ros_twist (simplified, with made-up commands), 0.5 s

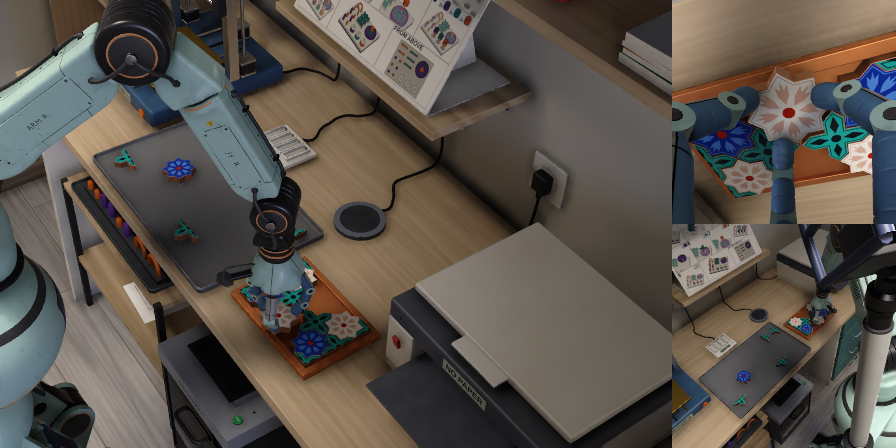R 379 -254 53, 1 1 -100, 70 71 1, 44, tips 0 -28 146, 28 14 147, -27 15 147. Base. Camera -239 -1265 1372, 43 59 -68, 82 -57 3

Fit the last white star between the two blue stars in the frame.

twist: {linear: {x: 0.018, y: 0.001, z: -0.012}, angular: {x: 0.00, y: 0.00, z: 0.00}}
gripper: {position: 0.029}
thumb: {thumb_x: 0.000, thumb_y: 0.000, thumb_z: 0.000}
index: {index_x: 0.000, index_y: 0.000, index_z: 0.000}
middle: {middle_x: 0.000, middle_y: 0.000, middle_z: 0.000}
cmd_vel: {linear: {x: 0.000, y: 0.000}, angular: {z: 0.000}}
